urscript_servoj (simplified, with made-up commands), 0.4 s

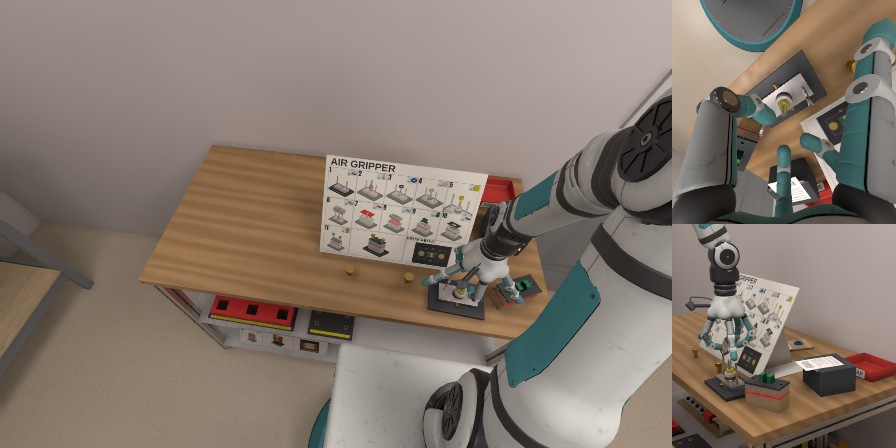R joints 12 18 136 0 26 -10, 408 -76 125, 0 0 -100, 100 -4 0, 40, tips 0 -29 133, 109 -36 132, 16 22 132, -17 22 132, -110 -35 132. Torso joints 782. Base. Camera 13 198 867, 56 9 -82, 16 -99 0
servoj([0.2164, 0.3084, 2.3821, -0.0031, 0.4521, -0.1689])
rq_move(190)
set_thumb([0.000, -0.029, 0.133])
set_index([0.109, -0.036, 0.132])
set_middle([0.016, 0.022, 0.132])
set_ring([-0.017, 0.022, 0.132])
set_little([-0.110, -0.035, 0.132])
set_torso([0.782])
set_base([0.000, 0.000, 0.0000])

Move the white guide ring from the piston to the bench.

servoj([0.2181, 0.3456, 2.3781, -0.0033, 0.4187, -0.1707])
rq_move(189)
set_index([0.112, -0.037, 0.129])
set_middle([0.017, 0.023, 0.132])
set_ring([-0.017, 0.023, 0.132])
set_little([-0.113, -0.036, 0.129])
set_base([0.000, 0.000, 0.0001])
